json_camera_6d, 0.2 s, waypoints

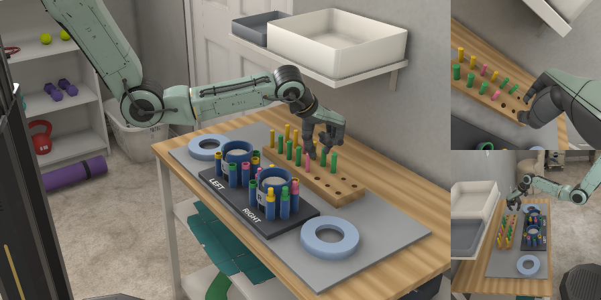R 255 1 1359, 4 86 50, 87 -27 40, 13, tips 19 34 148, 20 79 150, 8 52 87, -13 48 79. Base. Camera 857, -4 -86 -51
{"arm": {"position": [0.255, 0.001, 1.359], "rotation": [-0.484, -0.423, 0.766, 0.874, -0.274, 0.401], "gripper": 0.013, "thumb": [0.019, 0.034, 0.148], "index": [0.020, 0.079, 0.150], "middle": [0.008, 0.052, 0.087], "ring": [-0.013, 0.048, 0.079]}, "base": [0.000, 0.000, 0.000]}

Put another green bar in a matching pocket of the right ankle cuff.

{"arm": {"position": [0.293, -0.021, 1.398], "rotation": [-0.507, -0.416, 0.755, 0.861, -0.285, 0.421], "gripper": 0.013, "thumb": [0.019, 0.034, 0.148], "index": [0.020, 0.079, 0.150], "middle": [0.008, 0.052, 0.088], "ring": [-0.013, 0.048, 0.080]}, "base": [0.000, 0.000, 0.000]}
